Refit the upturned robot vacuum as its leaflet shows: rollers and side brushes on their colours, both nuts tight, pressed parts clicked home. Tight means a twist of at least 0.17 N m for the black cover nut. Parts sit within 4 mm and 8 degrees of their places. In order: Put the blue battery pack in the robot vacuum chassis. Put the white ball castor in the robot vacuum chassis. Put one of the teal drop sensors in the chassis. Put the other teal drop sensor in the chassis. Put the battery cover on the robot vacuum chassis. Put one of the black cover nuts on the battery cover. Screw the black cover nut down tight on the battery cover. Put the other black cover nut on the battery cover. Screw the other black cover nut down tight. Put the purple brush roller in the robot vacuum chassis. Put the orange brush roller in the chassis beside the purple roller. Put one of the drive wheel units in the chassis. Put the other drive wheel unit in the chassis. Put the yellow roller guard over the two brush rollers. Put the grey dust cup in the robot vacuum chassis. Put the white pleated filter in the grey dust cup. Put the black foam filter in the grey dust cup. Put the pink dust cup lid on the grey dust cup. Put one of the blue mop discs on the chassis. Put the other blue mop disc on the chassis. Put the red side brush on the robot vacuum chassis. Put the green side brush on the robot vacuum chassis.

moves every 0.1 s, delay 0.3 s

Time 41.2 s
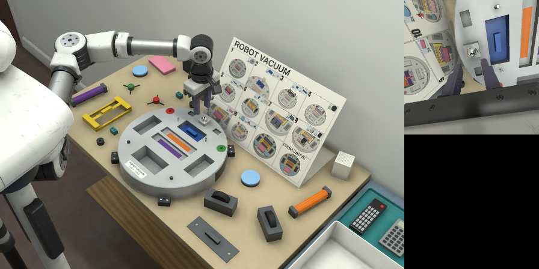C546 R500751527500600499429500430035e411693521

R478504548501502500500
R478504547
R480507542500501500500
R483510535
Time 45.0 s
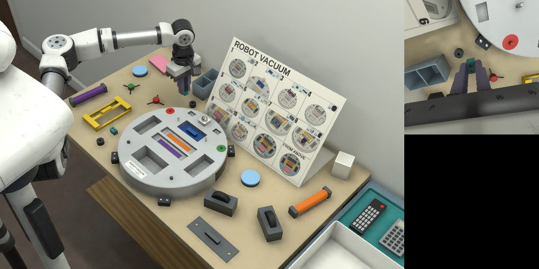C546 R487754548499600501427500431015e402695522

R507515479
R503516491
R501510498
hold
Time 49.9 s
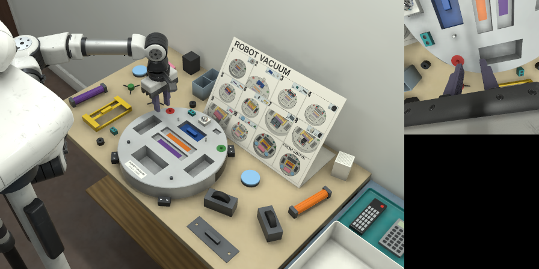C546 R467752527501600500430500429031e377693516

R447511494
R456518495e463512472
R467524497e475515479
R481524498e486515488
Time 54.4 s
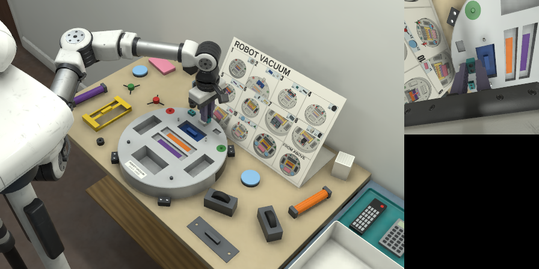C546 R508749511499600499429499429015e417689521

R501510500
hold
hold
R499501500
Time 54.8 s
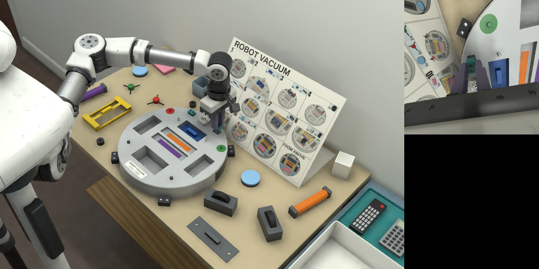C546 R514757510499600500429499429015e425693520

R499502500
R499503501500501500500
R499504501
R499505500
R500505500
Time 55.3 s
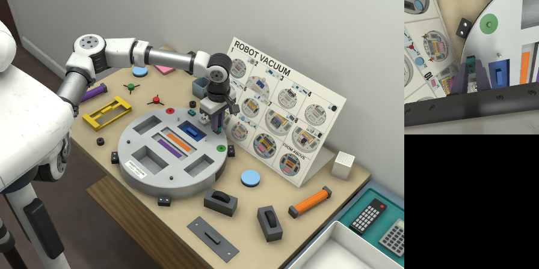C546 R514757510500600500429499429015e424694520

R500505500
R500506500
R500506500
R500505500
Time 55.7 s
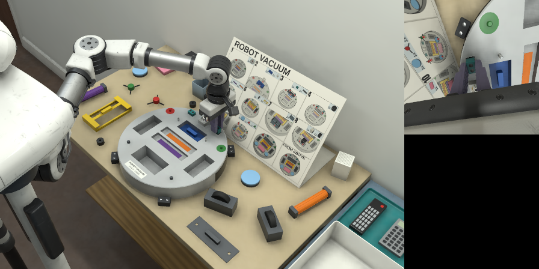C546 R513759510499600500429499430015e424695520

R500506500
R500508500
R500511500
R500513500499500500500
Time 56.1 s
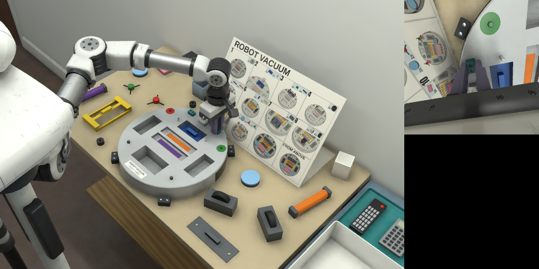C546 R513761510500600500429500430015e424696520

R500515500
R500501501500500500500
hold
R500501500
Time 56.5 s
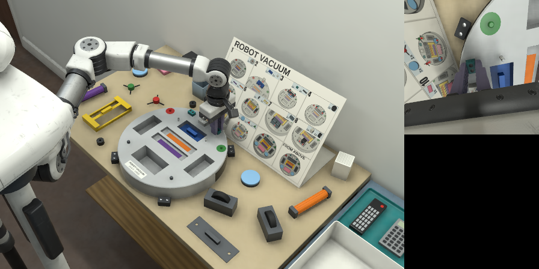C546 R513761510500600500429500430015e424696520

hold
hold
hold
R500500500
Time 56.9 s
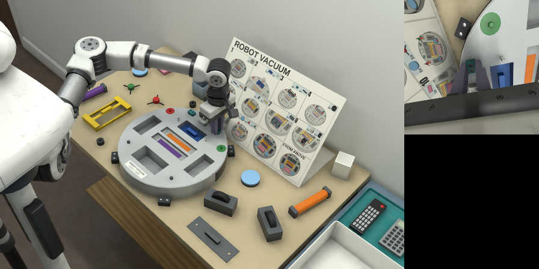C546 R513761510500600500429500430015e424696520

R499499500
hold
hold
R500500500
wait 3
R500500500500500500510
R500500500500500500506
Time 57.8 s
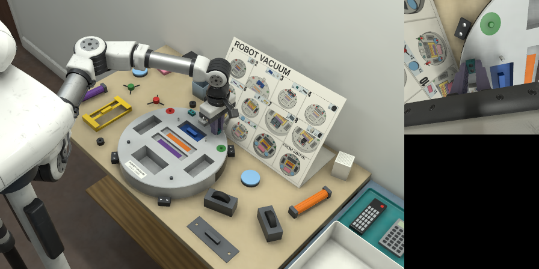C546 R513761510500600500429500430015e424696520

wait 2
R499495500
R499483499
R499476491499500500503
R499480472
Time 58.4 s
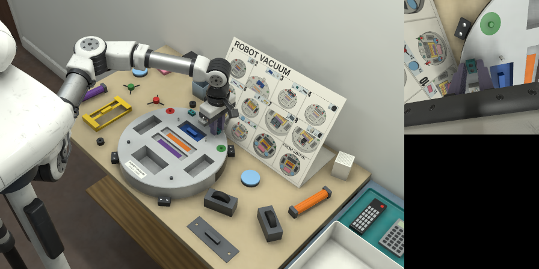C546 R513761510500600500429500430021e424696520

R498489456500500500505
R497496448
R497500446500501500508
R497502445
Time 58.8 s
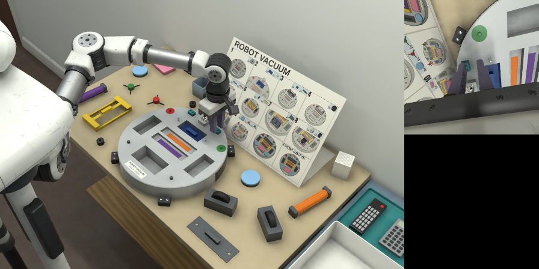C546 R513753502500600499429500430021e424692520

R497502446
R497502446
R497502446499500500503
R497503446
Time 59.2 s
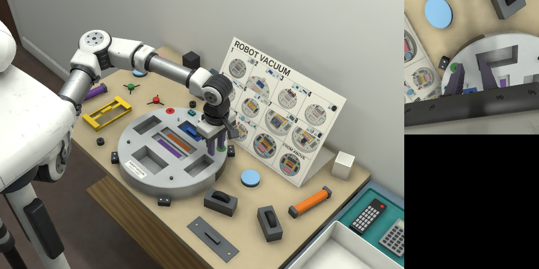C546 R512753479500600500428500430029e430689518

R497503446
R497504446
R496507447
R497511448
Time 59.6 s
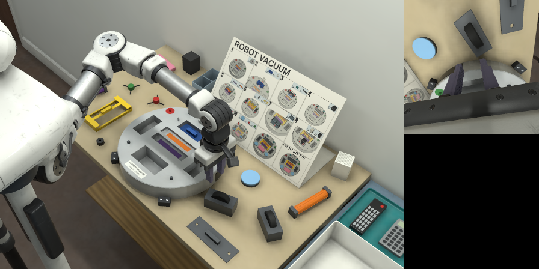C546 R511754456500600500428500430032e441688514

R497516451
R498521460e530512480
R498524472e521516487
R499521484
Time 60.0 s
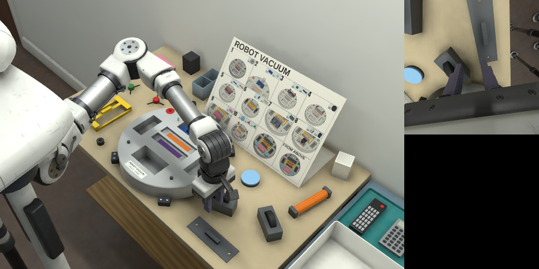C546 R510757433500600500428500430032e456687507

R500516493
R500508498
hold
hold
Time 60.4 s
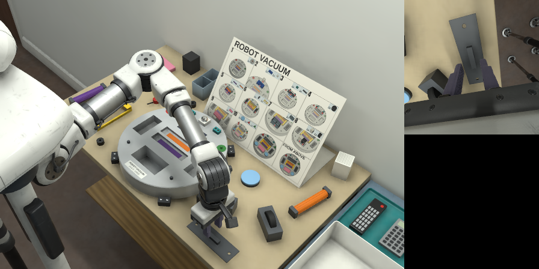C546 R509767422500600500428500430032e466693500

R501508500
R501516500
R501517500
R500513501
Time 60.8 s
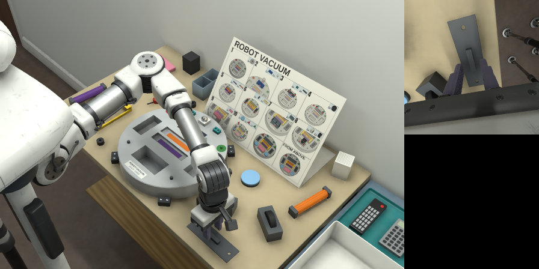C546 R509768422500600499428500430032e466694500

R500507501
hold
R500500499
R499500499500500500468
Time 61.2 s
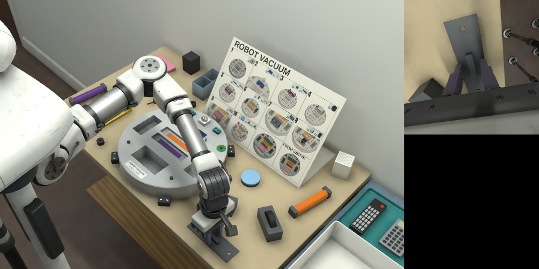C546 R510775422500600500428500430032e467697499

hold
R500500500
hold
hold
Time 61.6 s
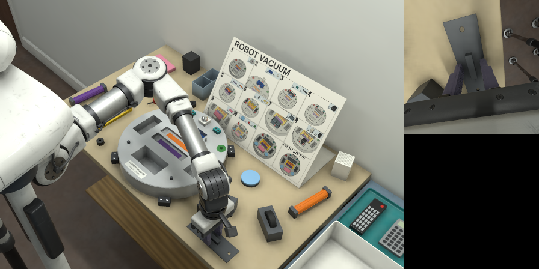C546 R509775422500600499428500430032e467697499

hold
R500498500
R500488501
R499476504
R498466512
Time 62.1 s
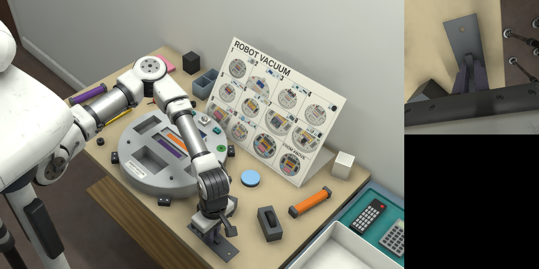C546 R510775422500600499428500430011e467697499

R497460521
R495462530
R493469537
R493481544
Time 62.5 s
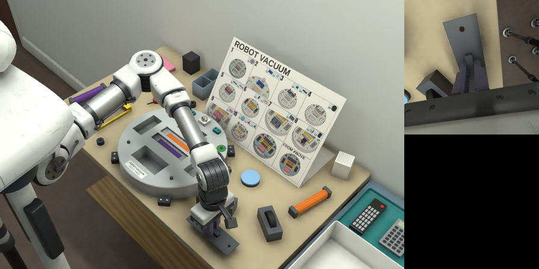C546 R509766424500600499428500430011e464692501

R492492549
R492497551
R492498551
R492498551501499500500
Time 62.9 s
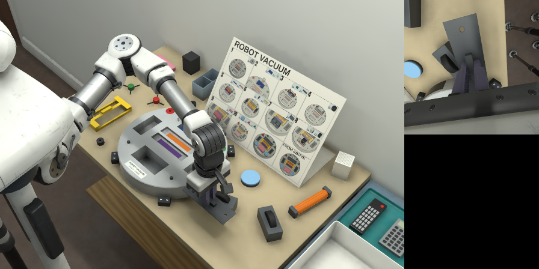C546 R506752440500600499428500430011e450686510

R492499551
R492499551
R492499551
R492498550e468506506
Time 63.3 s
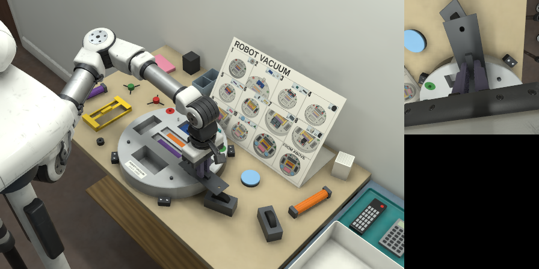C546 R503751462500600499429500430011e432686517

R492498551e472506504
R492498551e473505503
R492499550
R492502544
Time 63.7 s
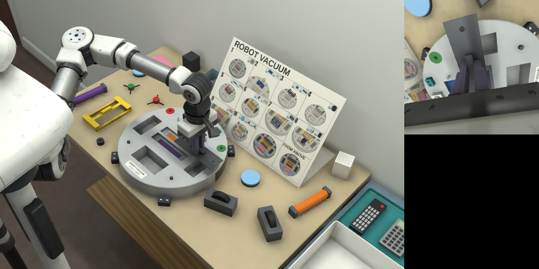C546 R499751483500600499429500430011e416688520

R494506536
R496510524
R498512512
R499509504
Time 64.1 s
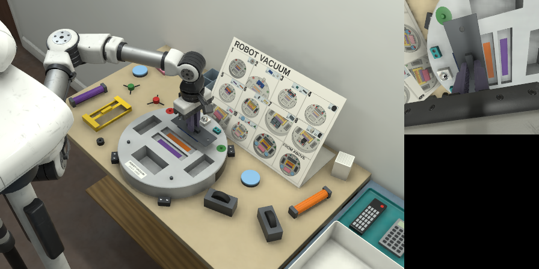C546 R495751504500600499429500430011e406691521

R500503501
hold
hold
R500501500
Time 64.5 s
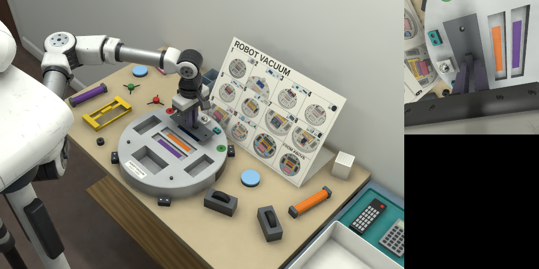C546 R494755511500600500429500430011e404693522

R501503499
R501505499
R500506500
R500506500
R500505500
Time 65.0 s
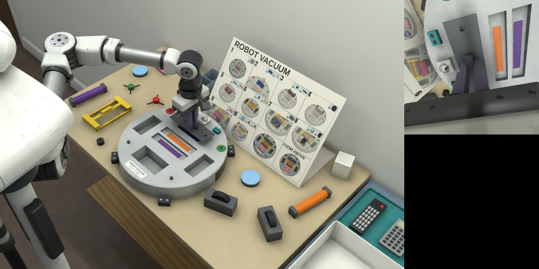C546 R494755511500600500429500430011e404693522

R500505500
R500505500
R500505500
R500505500
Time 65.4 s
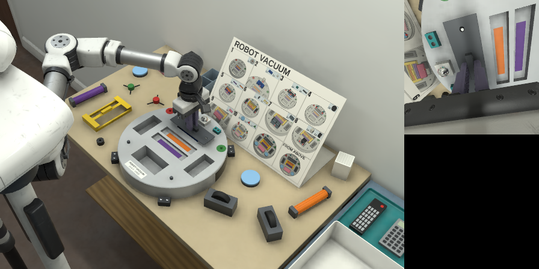C546 R494758511500600500429500430011e404694522

R500504500
hold
R500501500500499501500
hold
